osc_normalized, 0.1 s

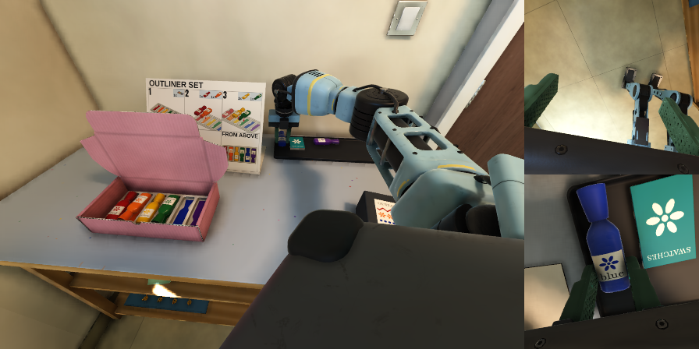R 551 -656 43, 6 -11 -99, -82 -58 1, 32. L 364 339 185, 0 0 -100, 0 -100 0, 110. Base. Head -52 40. Camera 189 -67 432, 48 -60 -64, -78 -62 0

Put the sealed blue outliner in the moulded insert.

[-0.108, -0.016, 0.084, 0.074, -0.056, 0.041, 0.51, 0.000, 0.000, 0.000, 0.000, 0.000, 0.000, -1.00, 0.000, 0.000, 0.000, 0.000, 0.000]
